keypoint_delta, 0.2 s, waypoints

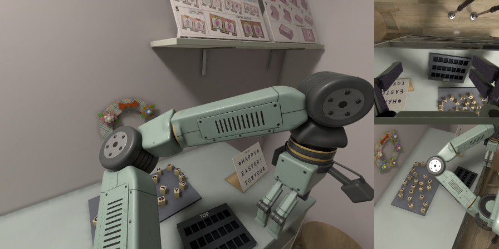R 208 305 226, 1 100 0, -85 1 -53, 120. Base. Camera 532, 0 41 91, 100 0 0

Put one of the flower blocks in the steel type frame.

R444492527496501501498499499 B500500500
